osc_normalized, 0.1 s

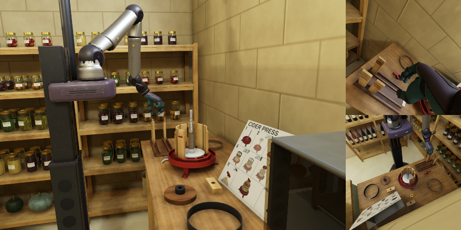R 375 272 229, 0 0 -100, 100 6 0, 25, tips 15 27 124, 24 67 126, 7 67 125, -10 40 66, -21 39 60. Base. Camera 199 -1204 515, 19 96 -20, 98 -20 -3

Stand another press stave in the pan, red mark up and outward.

[-0.014, 0.068, -0.060, 0.002, -0.002, -0.029, 0.49, 0.000, 0.000, 0.000, 0.000, 0.000, 0.000, 0.000, 0.000, 0.000, 0.000, 0.000, 0.000, 0.000, 0.000, 0.000, 0.000, 0.000, 0.000]
